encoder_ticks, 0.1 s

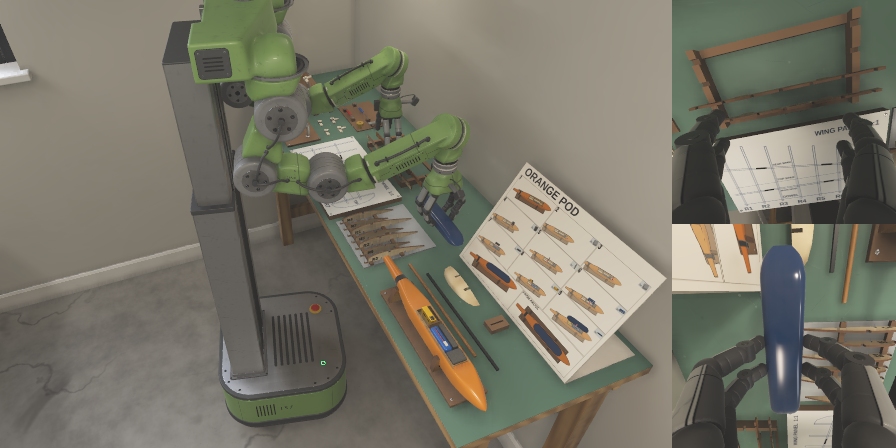R joints 1 -25 89 52 116 153 -79, 469 -205 101, 1 0 -100, -97 -23 -1, 38, tips 18 -27 146, 18 27 146, -18 27 146, -18 -27 146. L joints -1 -41 95 62 69 -158 160, 417 190 103, 0 0 -100, 0 -100 0, 126, tips 18 74 147, 18 -74 147, -18 -74 147, -18 74 147. Torso joints 722. Base. Camera 68 -1234 998, 9 75 -65, 99 -14 -2
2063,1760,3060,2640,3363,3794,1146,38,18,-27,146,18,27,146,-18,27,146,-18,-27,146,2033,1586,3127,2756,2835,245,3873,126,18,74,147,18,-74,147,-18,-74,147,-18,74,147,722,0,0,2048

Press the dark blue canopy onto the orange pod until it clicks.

2176,1788,3081,2578,3372,3778,1045,23,18,-14,143,18,11,141,-18,9,141,-18,-9,141,2033,1585,3127,2759,2834,246,3873,126,18,74,147,18,-74,147,-18,-74,147,-18,74,147,722,0,0,2048
